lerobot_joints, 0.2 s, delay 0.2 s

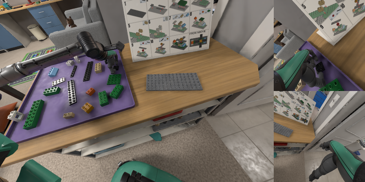R joints 93 86 -17 130 -80 106 -136, 390 -303 278, 0 0 -100, 100 -1 0, 96, tips 15 -12 123, 21 106 124, 4 106 125, -13 107 122, -28 104 102. L joints 90 77 -74 116 53 -68 61, 582 332 0, 0 -1 -100, -96 -28 0, 27, tips 16 -18 106, 16 -76 107, 6 -44 74, -10 -40 66, -21 -39 60. Torso joints 88. Base. Camera 233 32 348, 53 30 -79, 34 -93 -13
{"right_j1.pos": 92.8, "right_j2.pos": 86.2, "right_j3.pos": -16.6, "right_j4.pos": 130.5, "right_j5.pos": -80.3, "right_j6.pos": 106.3, "right_j7.pos": -135.9, "right_grip.pos": 100, "right_thumb_x.pos": 15.0, "right_thumb_y.pos": -12.0, "right_thumb_z.pos": 123.1, "right_index_x.pos": 21.1, "right_index_y.pos": 105.7, "right_index_z.pos": 124.2, "right_middle_x.pos": 4.0, "right_middle_y.pos": 106.3, "right_middle_z.pos": 125.3, "right_ring_x.pos": -12.5, "right_ring_y.pos": 106.7, "right_ring_z.pos": 121.6, "right_little_x.pos": -28.2, "right_little_y.pos": 104.4, "right_little_z.pos": 102.2, "left_j1.pos": 90.5, "left_j2.pos": 76.7, "left_j3.pos": -73.7, "left_j4.pos": 115.7, "left_j5.pos": 52.8, "left_j6.pos": -68.4, "left_j7.pos": 61.3, "left_grip.pos": 28, "left_thumb_x.pos": 15.9, "left_thumb_y.pos": -18.2, "left_thumb_z.pos": 106.2, "left_index_x.pos": 16.2, "left_index_y.pos": -75.8, "left_index_z.pos": 107.4, "left_middle_x.pos": 5.8, "left_middle_y.pos": -43.8, "left_middle_z.pos": 74.1, "left_ring_x.pos": -9.9, "left_ring_y.pos": -40.1, "left_ring_z.pos": 66.1, "left_little_x.pos": -21.3, "left_little_y.pos": -39.3, "left_little_z.pos": 59.9, "t1.pos": 87.9, "forward.pos": 0.0, "left.pos": 0.0, "turn_left.pos": 0.0}

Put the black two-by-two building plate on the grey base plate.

{"right_j1.pos": 92.9, "right_j2.pos": 86.1, "right_j3.pos": -16.6, "right_j4.pos": 130.5, "right_j5.pos": -80.3, "right_j6.pos": 106.4, "right_j7.pos": -135.9, "right_grip.pos": 100, "right_thumb_x.pos": 14.9, "right_thumb_y.pos": -12.0, "right_thumb_z.pos": 123.1, "right_index_x.pos": 21.1, "right_index_y.pos": 105.6, "right_index_z.pos": 124.3, "right_middle_x.pos": 3.9, "right_middle_y.pos": 106.3, "right_middle_z.pos": 125.3, "right_ring_x.pos": -12.6, "right_ring_y.pos": 106.7, "right_ring_z.pos": 121.6, "right_little_x.pos": -28.2, "right_little_y.pos": 104.3, "right_little_z.pos": 102.2, "left_j1.pos": 90.4, "left_j2.pos": 76.7, "left_j3.pos": -73.8, "left_j4.pos": 115.6, "left_j5.pos": 52.8, "left_j6.pos": -68.3, "left_j7.pos": 61.3, "left_grip.pos": 19, "left_thumb_x.pos": 16.6, "left_thumb_y.pos": -23.1, "left_thumb_z.pos": 106.2, "left_index_x.pos": 16.9, "left_index_y.pos": -67.1, "left_index_z.pos": 107.2, "left_middle_x.pos": 5.8, "left_middle_y.pos": -43.9, "left_middle_z.pos": 74.5, "left_ring_x.pos": -9.9, "left_ring_y.pos": -40.2, "left_ring_z.pos": 66.5, "left_little_x.pos": -21.0, "left_little_y.pos": -38.9, "left_little_z.pos": 59.6, "t1.pos": 87.9, "forward.pos": 0.0, "left.pos": 0.1, "turn_left.pos": 0.0}
